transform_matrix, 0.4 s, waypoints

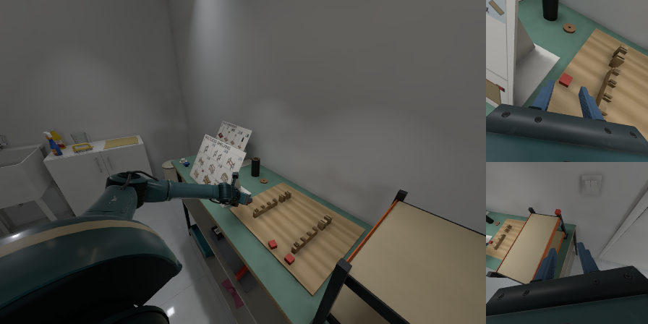R 406 -326 449, 75 14 -65, 21 -98 2, 40. L 590 460 68, 76 12 -64, 16 -99 0, 48. Base. Head 40 26. Camera 99 59 574, 69 58 -44, 64 -77 0
right matrix: 0.630 0.208 0.748 0.406 0.152 -0.978 0.144 -0.326 0.761 0.023 -0.648 0.449; gripper: 0.040
left matrix: 0.636 0.158 0.756 0.590 0.104 -0.987 0.119 0.460 0.765 0.003 -0.644 0.068; gripper: 0.048
base: 0.000 0.000 0.000
head: 0.699 0.456

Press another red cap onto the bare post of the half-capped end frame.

right matrix: 0.631 0.208 0.748 0.406 0.152 -0.978 0.144 -0.326 0.761 0.023 -0.648 0.449
left matrix: 0.636 0.161 0.755 0.592 0.103 -0.987 0.124 0.463 0.765 -0.001 -0.644 0.062
head: 0.701 0.456
